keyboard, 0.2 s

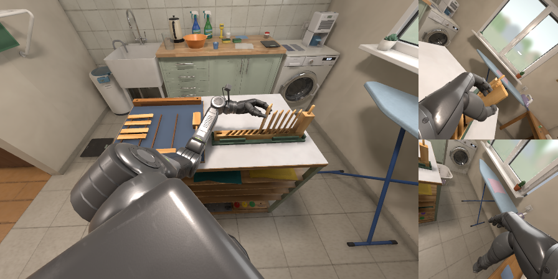R 529 219 -192, 0 100 0, 74 0 67, 96, tips 15 -12 123, 21 106 124, 4 106 125, -13 107 122, -28 104 102. L 248 399 504, 74 11 -67, -67 1 -74, 26, tips 16 -26 124, 24 -67 126, 7 -67 125, -10 -43 56, -22 -41 51. Base. Head 48 48. Camera 1412, -1 75 66, 100 2 0

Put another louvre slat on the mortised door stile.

L> d3 f4 s2 x15
